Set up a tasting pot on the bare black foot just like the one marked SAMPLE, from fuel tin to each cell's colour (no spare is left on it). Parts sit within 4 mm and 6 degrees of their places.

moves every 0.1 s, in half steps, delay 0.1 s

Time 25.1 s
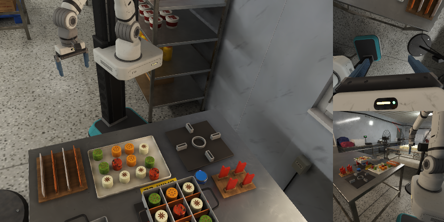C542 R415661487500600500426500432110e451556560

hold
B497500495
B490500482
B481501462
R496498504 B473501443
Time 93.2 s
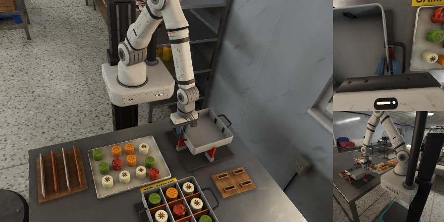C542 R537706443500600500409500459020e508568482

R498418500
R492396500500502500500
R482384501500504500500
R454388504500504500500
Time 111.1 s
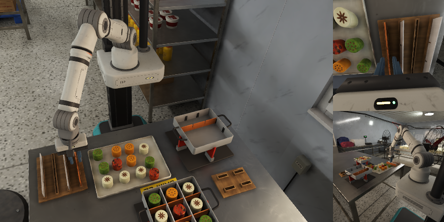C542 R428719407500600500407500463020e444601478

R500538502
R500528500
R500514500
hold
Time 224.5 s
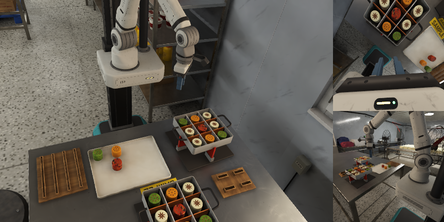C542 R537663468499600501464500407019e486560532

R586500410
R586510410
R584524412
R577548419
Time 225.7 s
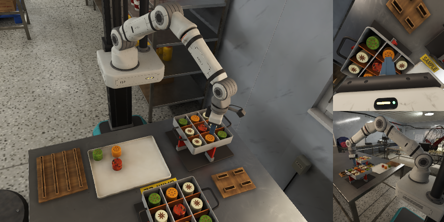C542 R568694434500600500464500407000e514595499

hold
hold
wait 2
R500512500
R500524502
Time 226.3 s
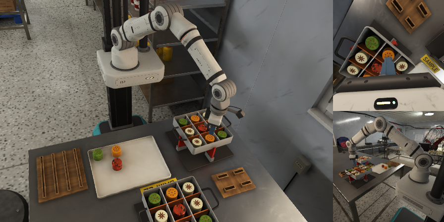C542 R568694434500600500464500407000e514596499

R500528502
R502524500
R500518500
R500514500
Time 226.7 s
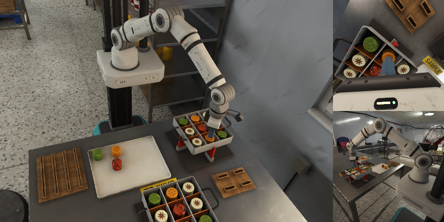C542 R568700434500600500464500407000e515598498

R502506502
R504502504
hold
hold
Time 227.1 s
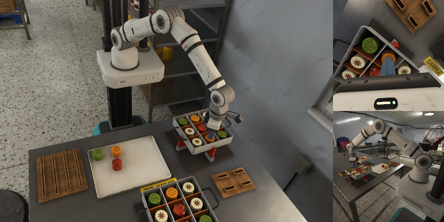C542 R568701435500600500464500407000e516599498

R502494502
R502488502
R500488500
hold
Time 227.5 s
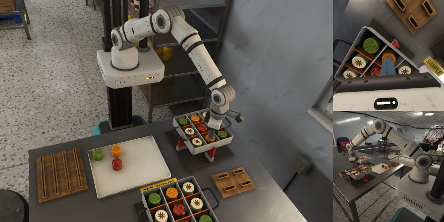C542 R569700435500600500464500407000e516598498

hold
hold
R500484500
R506472504
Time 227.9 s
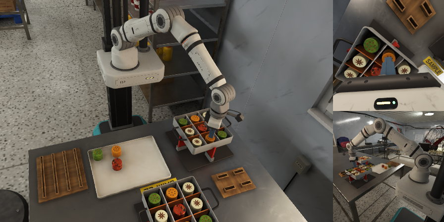C542 R568698435500600500464500407000e515597498

R531470515
R555476526
R559488528
R551498524
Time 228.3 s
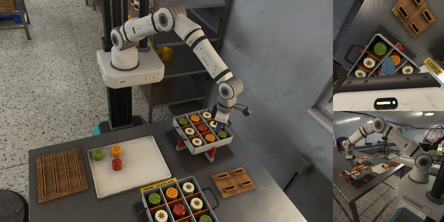C542 R578693439500600500464500407000e519598501

R533504515
R518504507
hold
hold
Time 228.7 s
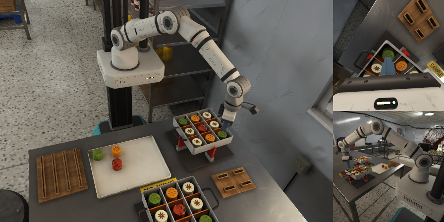C542 R583694441500600500464500407000e522600502

hold
R500512502
R498524502
R500528500
R500524500
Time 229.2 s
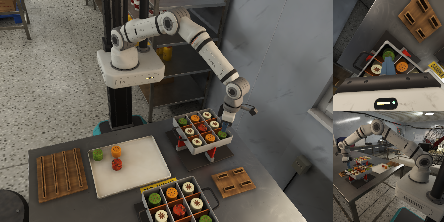C542 R583698441500600500464500407000e523602501

R500520500
R500514500
R502506502
R504502506
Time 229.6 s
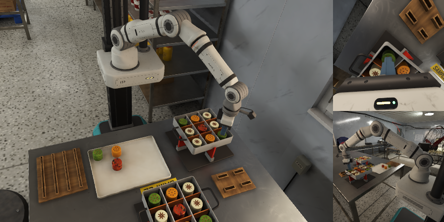C542 R583701441500600500464500407000e523603501

hold
R502500502
R500494500
R500488500
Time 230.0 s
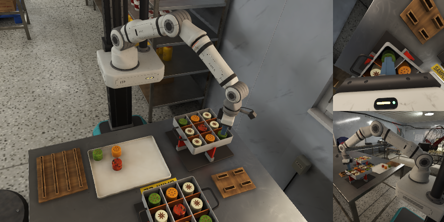C542 R583701441500600500464500407000e523603501

R500488500
hold
hold
hold
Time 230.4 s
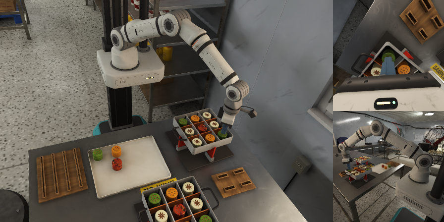C542 R583699441500600500464500407000e523603501

R500484502
R500464502
R498434502
R496408502
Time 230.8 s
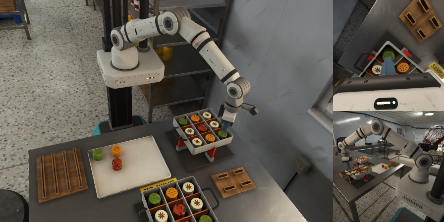C542 R583692442500600500464500407000e522599503

R485390513
R469388529500498500540
R444408552500498500540
R423434571500500500540
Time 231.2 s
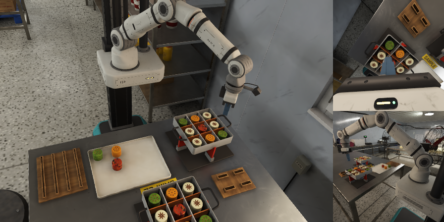C542 R577670448500600500465500406000e513584511

R411462584500502500540
R408480590502500500540
R406490590502500502540
R404490590500500502540
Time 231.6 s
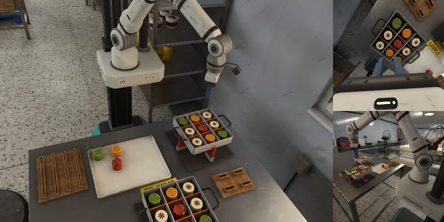C542 R558664467501600500464500407035e497566526

R404490592500500500540
R404490592502500500535
R404490590
R406490588
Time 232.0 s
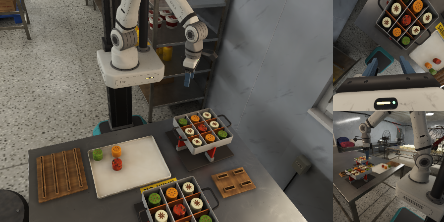C542 R537662487501600500464500407071e479556544

R413490582
R425492571
R446496550
R465498531
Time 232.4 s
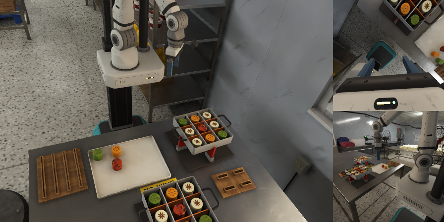C542 R521660502501600500464500407079e465553558

R485498515
R496500504500500502500
hold
hold
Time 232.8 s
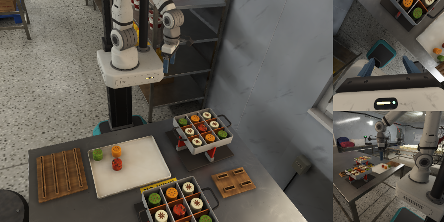C542 R520660504500600500464500407079e463552560

hold
hold
hold
hold
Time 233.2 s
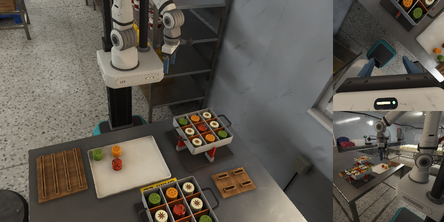C542 R520660504500600500464500407079e463552560

hold
hold
hold
hold
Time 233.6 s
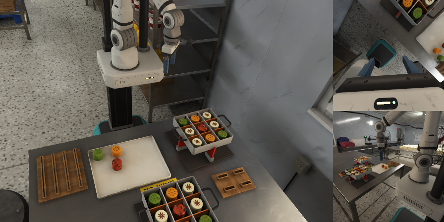C542 R520660504500600500464500407079e463552560

done
